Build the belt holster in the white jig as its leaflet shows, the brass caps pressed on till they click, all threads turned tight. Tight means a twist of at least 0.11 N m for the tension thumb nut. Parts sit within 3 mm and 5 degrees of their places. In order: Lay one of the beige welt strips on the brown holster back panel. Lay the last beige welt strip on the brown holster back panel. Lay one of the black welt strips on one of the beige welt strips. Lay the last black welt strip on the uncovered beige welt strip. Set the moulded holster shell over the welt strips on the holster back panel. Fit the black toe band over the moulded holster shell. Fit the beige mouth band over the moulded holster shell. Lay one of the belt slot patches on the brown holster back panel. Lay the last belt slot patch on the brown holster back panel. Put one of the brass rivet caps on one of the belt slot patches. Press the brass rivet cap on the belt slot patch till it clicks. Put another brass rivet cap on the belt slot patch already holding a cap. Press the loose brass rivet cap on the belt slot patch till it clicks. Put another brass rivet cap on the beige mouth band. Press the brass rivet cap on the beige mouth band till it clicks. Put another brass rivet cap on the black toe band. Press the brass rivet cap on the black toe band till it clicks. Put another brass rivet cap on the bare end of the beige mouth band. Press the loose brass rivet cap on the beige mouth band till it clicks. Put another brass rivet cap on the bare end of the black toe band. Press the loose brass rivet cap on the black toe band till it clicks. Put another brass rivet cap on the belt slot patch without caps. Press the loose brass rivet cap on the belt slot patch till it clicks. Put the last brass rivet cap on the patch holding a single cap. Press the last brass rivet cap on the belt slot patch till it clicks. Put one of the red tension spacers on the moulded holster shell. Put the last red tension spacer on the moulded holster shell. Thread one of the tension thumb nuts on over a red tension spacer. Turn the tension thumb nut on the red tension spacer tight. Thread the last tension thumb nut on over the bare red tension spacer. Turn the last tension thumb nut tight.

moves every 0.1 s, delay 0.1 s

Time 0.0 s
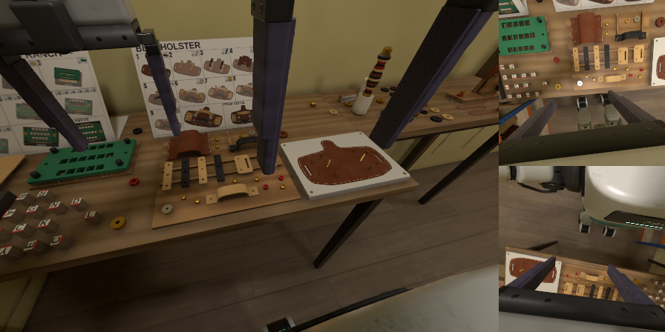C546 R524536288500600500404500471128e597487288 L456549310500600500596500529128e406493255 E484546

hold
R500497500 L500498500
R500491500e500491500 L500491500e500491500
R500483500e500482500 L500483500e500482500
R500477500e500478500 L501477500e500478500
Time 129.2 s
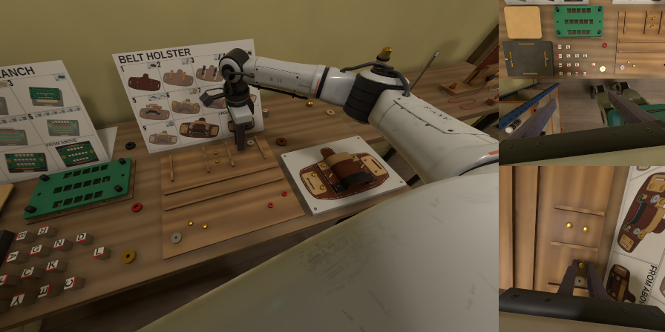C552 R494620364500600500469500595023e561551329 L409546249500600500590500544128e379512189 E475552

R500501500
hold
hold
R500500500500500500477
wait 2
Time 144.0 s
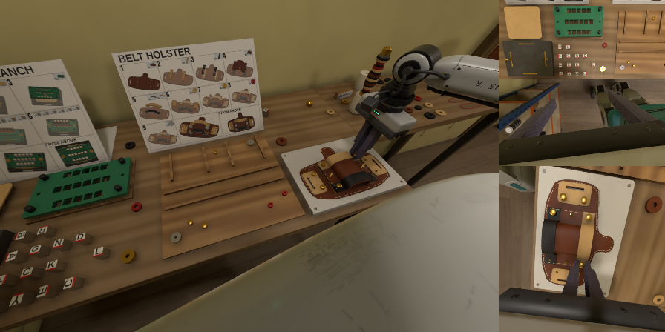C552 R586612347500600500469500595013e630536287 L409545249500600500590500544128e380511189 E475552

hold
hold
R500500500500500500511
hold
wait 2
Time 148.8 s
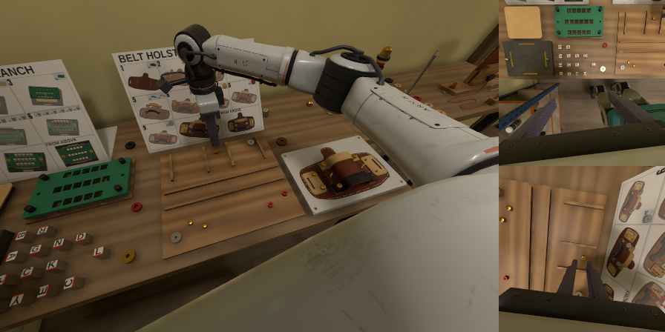C552 R475608356501600499469501595024e544545328 L409545249500600500590500544128e380511189 E475552

R500508501
hold
hold
hold
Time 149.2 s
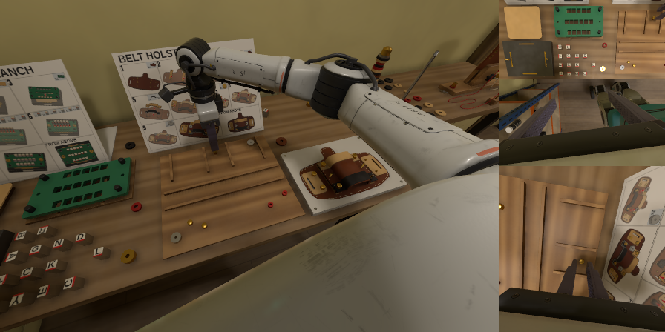C552 R474612356500600500468500595024e543547328 L409545249500600500590500544128e380511189 E475552

hold
hold
R500503500
R501506500
R501510500
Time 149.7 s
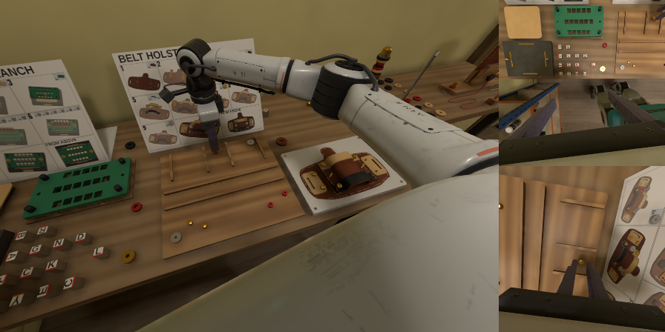C552 R474613356500600500468500595024e544548328 L409545249500600500590500544128e380512189 E475552

R500513500
R500514500
R500512500
R500507500
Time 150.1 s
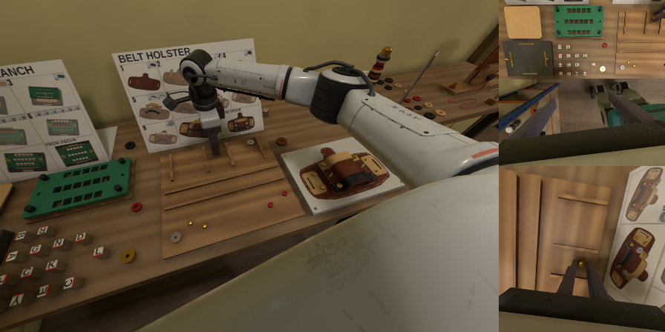C552 R474618356500600500468500595024e544550328 L409545249500600500590500544128e380511189 E475552

R500503500
R500501500
hold
hold
R500500500500500500477
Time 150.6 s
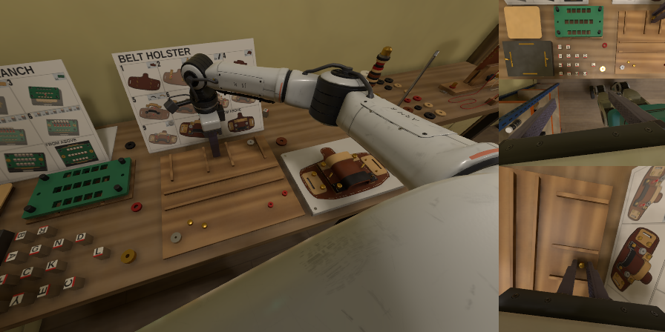C552 R474620356500600500468500595024e543551327 L409545249500600500590500544128e380512189 E475552

hold
hold
hold
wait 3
R500495500
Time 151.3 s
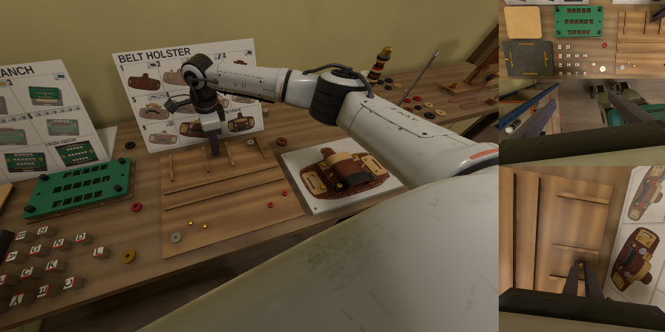C552 R474620356500600500468500595013e543551327 L409545249500600500590500544128e380512189 E475552

R500489500
R500479500
R502471499
R513467497
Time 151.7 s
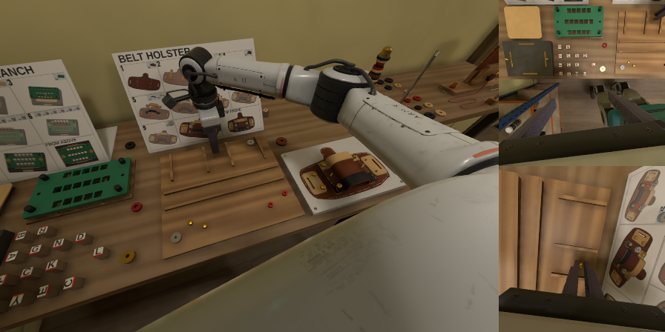C552 R474615356500600500468500595013e544549328 L409545249500600500590500544128e380511189 E475552

R528469493
R545481489
R558494486
R563500484
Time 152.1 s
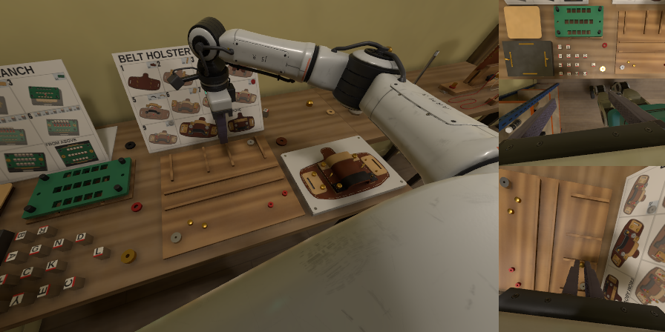C552 R483603354500600501468499595013e557544330 L409545249500600500590500544128e380512189 E475552

R563501483
R563501483
R563501484
R564501484
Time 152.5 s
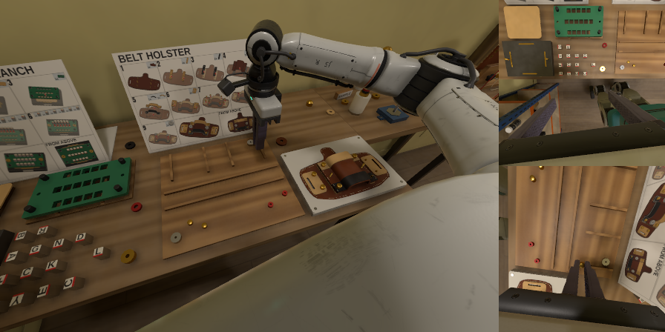C552 R513603347499600501468499595013e585545326 L409545249500600500590500544128e380512189 E475552

R564501484
R563501484
R563501484
R563501484
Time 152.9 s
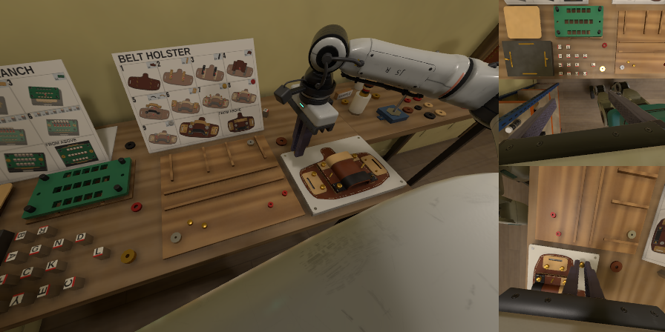C552 R541603340499600501468499595013e610543312 L409545249500600500590500544128e379512189 E475552

R563500484
R563500484
R562500484
R560502485
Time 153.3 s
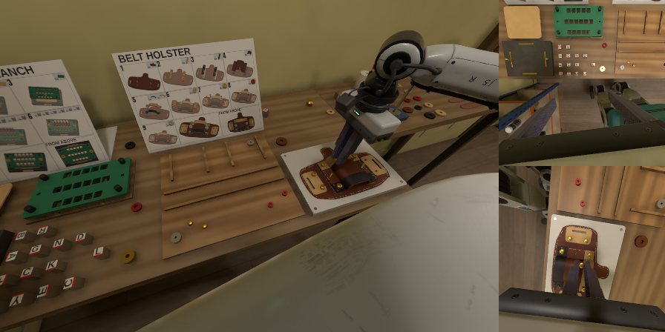C552 R568603334499600500468499595013e629537289 L409545249500600500590500544128e380512189 E475552

R553505487e515490452
R536511492
R518516496
R506513498
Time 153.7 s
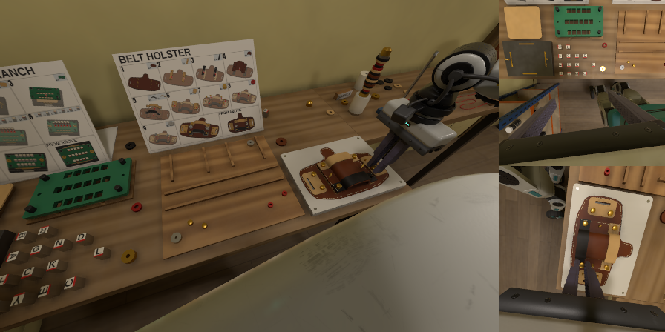C552 R590606329499600500468499595013e636532269 L409546249500600500590500544128e379512189 E475552

R501506500
R500502500
hold
hold
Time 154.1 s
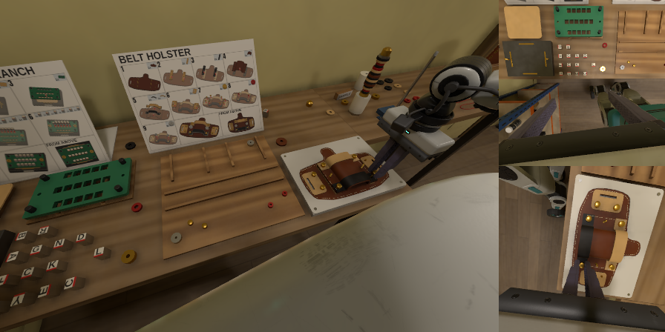C552 R592610328500600500468500595013e636532268 L409546249500600500590500544128e379512189 E475552

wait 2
R500502501
R501504501
R501506500
R500508499
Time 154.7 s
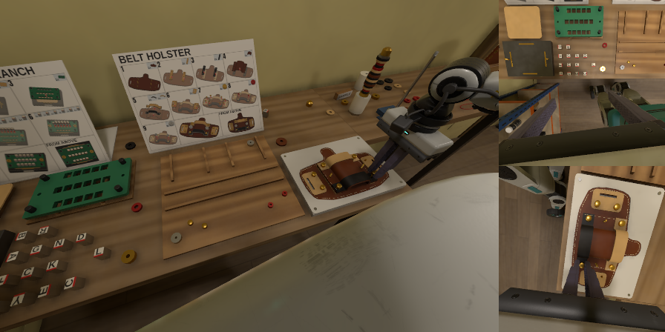C552 R592610328500600500468500595013e636531268 L409546249500600500590500544128e380512189 E475552

R500507499
R500504500
hold
hold
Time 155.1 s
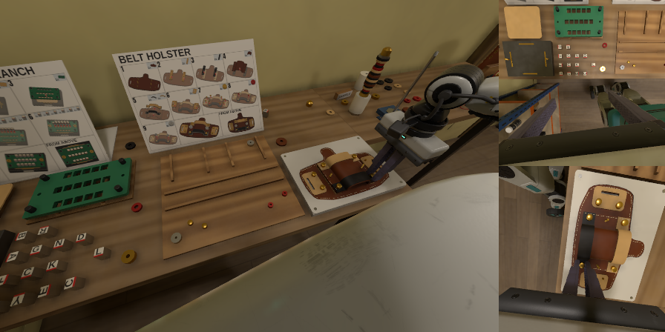C552 R592613328500600500468500595013e636531269 L409546249500600500590500544128e379512189 E475552

hold
R500500500500500500510
hold
hold
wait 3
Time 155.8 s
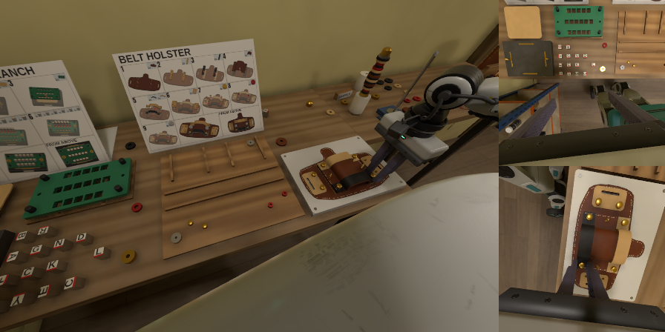C552 R592613328500600500468500595023e636531269 L409546249500600500590500544128e379512189 E475552

R500498500
R500496500
R500495498
R501495494
R503497491
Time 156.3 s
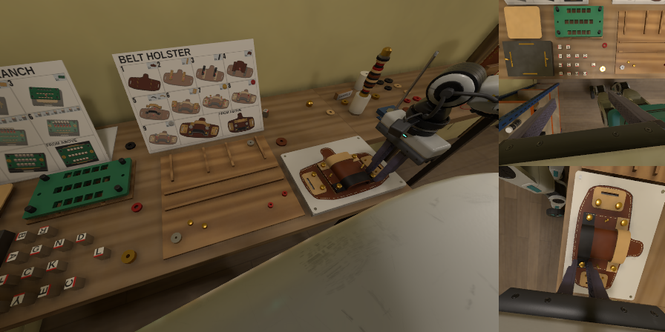C552 R592612328500600500468500595023e636531268 L409546249500600500590500544128e379512189 E475552

R503501491
R502503493
R501503497
hold
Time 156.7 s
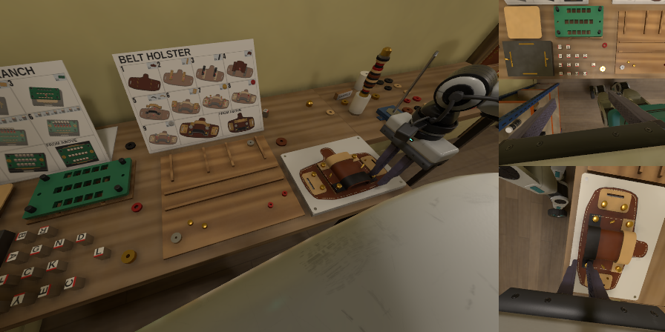C552 R593611324500600500468500595023e637530264 L409546249500600500590500544128e379512189 E475552

R500502500
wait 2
R500503500
R500506500
R500509500
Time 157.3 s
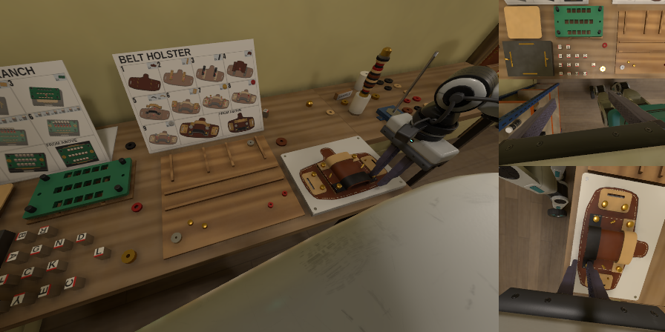C552 R593612324500600501468499595023e637530264 L409546249500600500590500544128e380512189 E475552

R500513500
R500514499
R500514499
hold
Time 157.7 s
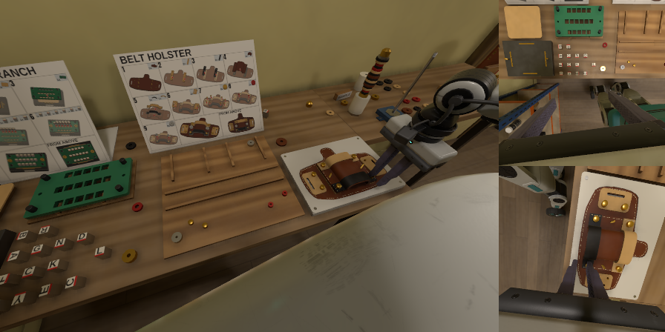C552 R594612325500600502468498595022e637530265 L409546249500600500590500544128e380512189 E475552

hold
R500509499
R500503499
R498491499
R493479498
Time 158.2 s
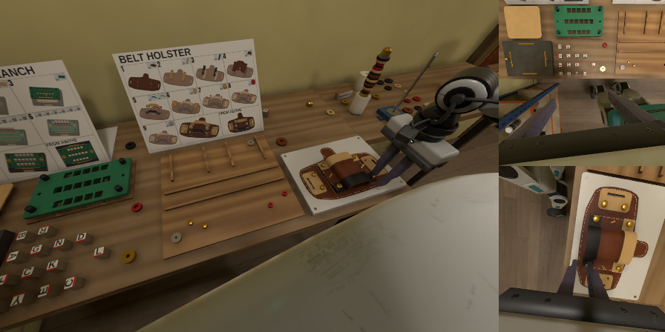C552 R593612324500600501468499595023e637530264 L409546249500600500590500544128e379512189 E475552

R476477494e499506510
R459484490
R446493487
R440498485
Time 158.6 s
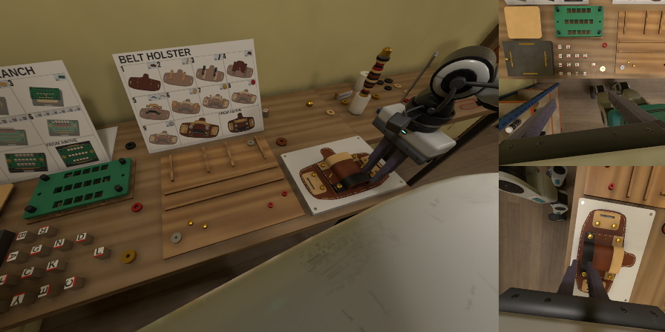C552 R580603321500600500468500595023e636532268 L409546249500600500590500544128e379512189 E475552

R438500484
R438501484
R438501484
R437500485
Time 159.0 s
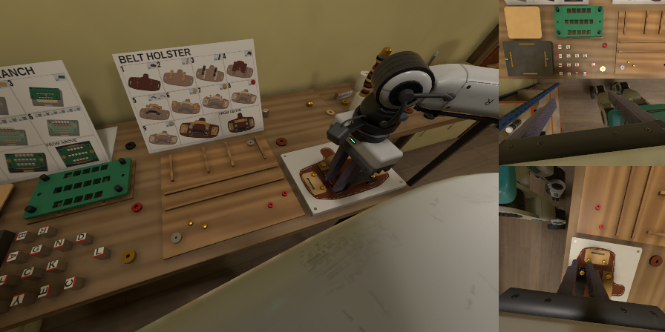C552 R553603314501600500468500595023e628537291 L409546249500600500590500544128e379512189 E475552

R437500484e445516559
R437500484e436511553
R437500484e431509545
R437500484
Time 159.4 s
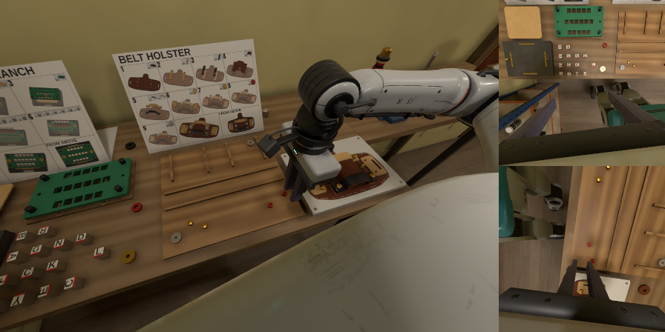C552 R529603307501600500468500595023e603545317 L409546249500600500590500544128e379512189 E475552

R437500484
R438500484
R438500484
R438501484
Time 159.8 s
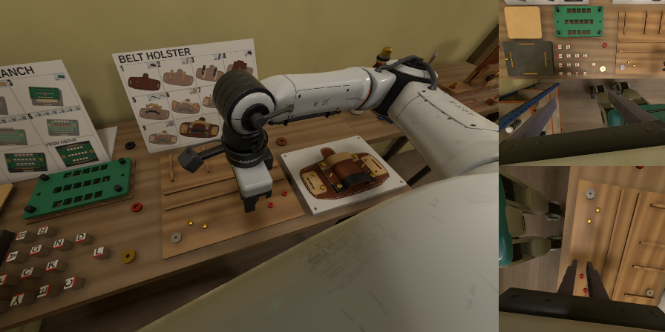C552 R502603300501600500468500595023e570547329 L409545249500600500590500544128e380511189 E475552

R442507486
R451514488
R470520493
R489522497
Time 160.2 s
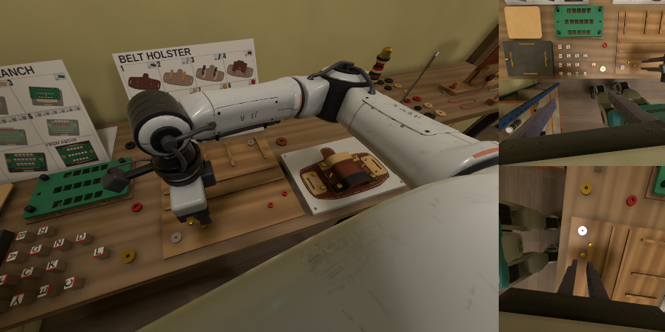C552 R476607293501600500468500595023e543549328 L409546249500600500590500544128e380512189 E475552

R498516500
R500507501
R500502501
hold
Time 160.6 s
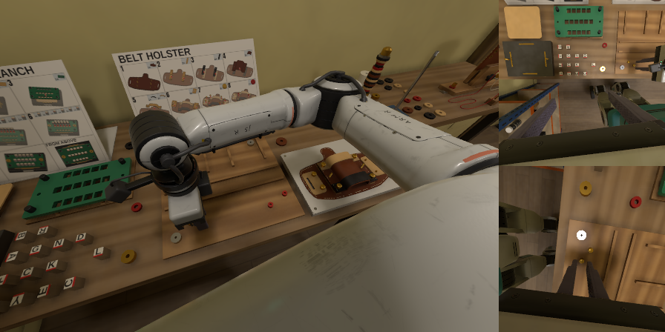C552 R475613293500600500468500595023e541552327 L409546249500600500590500544128e380512189 E475552

hold
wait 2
R500502500
R500505500
R500510499
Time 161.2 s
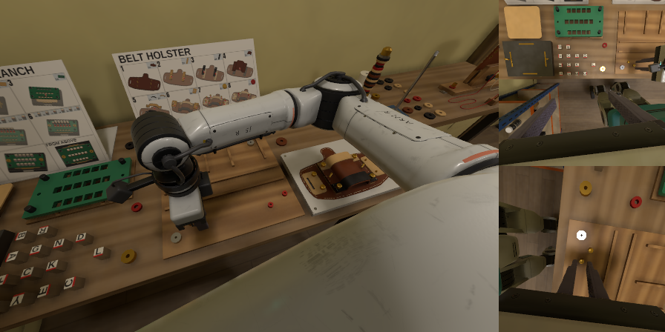C552 R475613293500600500468500595023e542553327 L409546249500600500590500544128e380512189 E475552

R500513499
R500514500
R500512500
R501508500
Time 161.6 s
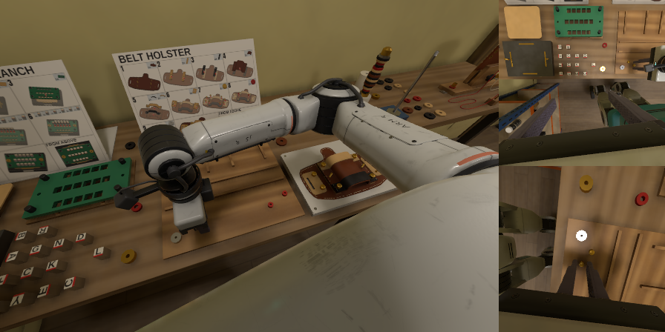C552 R475619293500600500468500595023e542555326 L409546249500600500590500544128e380512189 E475552

R500504500
hold
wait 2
R500499500500500500477
hold
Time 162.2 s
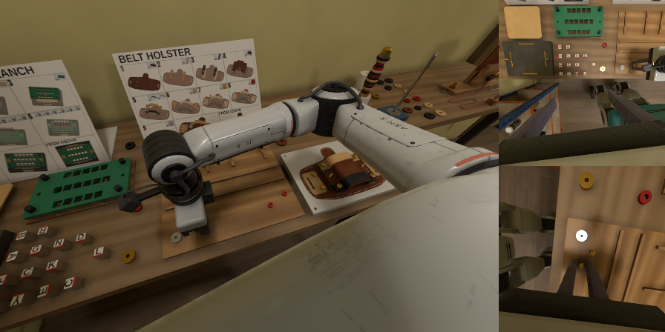C552 R475620293500600500468500595023e542556326 L409546249500600500590500544128e380512189 E475552

R500500500
hold
hold
hold
